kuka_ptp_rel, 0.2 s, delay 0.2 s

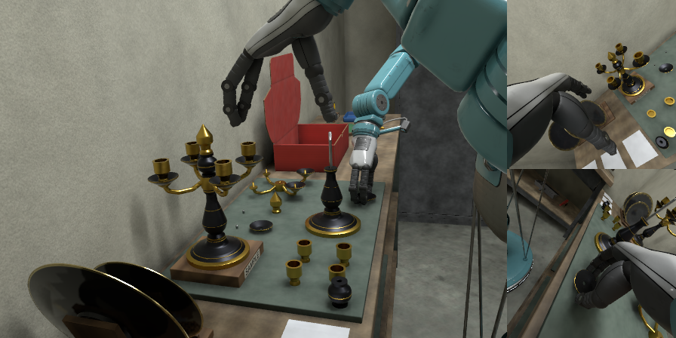R joints 81 58 -112 116 83 -28 -27, 362 -166 26, 0 0 -100, 19 98 0, 46, tips 15 14 124, 21 76 125, 4 76 125. L joints 61 67 -27 135 69 -100 52, 417 298 312, 0 0 -100, -100 0 0, 96, tips 15 12 123, 21 -106 124, 4 -106 125. Torso joints 318. Camera 268 810 408, 34 -89 -30, -94 -33 -8

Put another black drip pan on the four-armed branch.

R: PTP_REL {A1 0.79, A2 0.52, A3 0.42, A4 1.02, A5 0.14, A6 -0.93, A7 0.57}
R: GRIP(30.2)
L: PTP_REL {A1 -0.02, A2 0.06, A3 0.05, A4 0.07, A5 0.05, A6 0.02, A7 0.04}
